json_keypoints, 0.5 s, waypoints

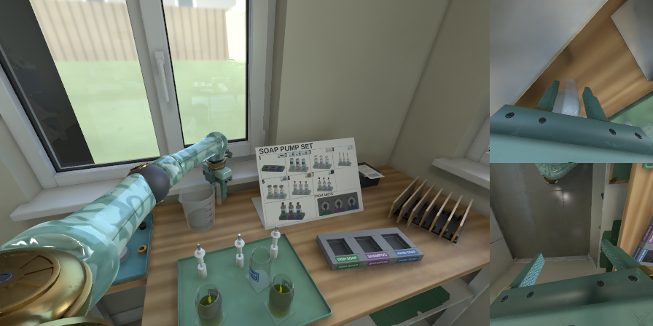R 521 -207 218, 0 0 -100, 35 94 0, 110. L 552 576 86, 1 0 -100, 3 -100 0, 46. Base. Head 43 28. Camera 155 63 566, 64 60 -48, 68 -73 0
{"right": {"points": [520.5, -207.5, 338.0, 498.0, -268.3, 217.9, 543.1, -146.4, 218.1]}, "left": {"points": [550.9, 575.2, 205.6, 552.9, 542.7, 85.5, 550.7, 608.3, 85.7]}, "base": [0.0, 0.0, 0.000], "head": [0.754, 0.495]}

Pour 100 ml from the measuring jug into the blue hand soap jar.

{"right": {"points": [520.5, -207.4, 338.1, 497.9, -268.3, 218.0, 543.1, -146.4, 218.1]}, "left": {"points": [550.6, 575.5, 205.9, 551.8, 565.8, 85.9, 551.1, 585.8, 85.9]}, "base": [0.2, -0.1, 0.000]}
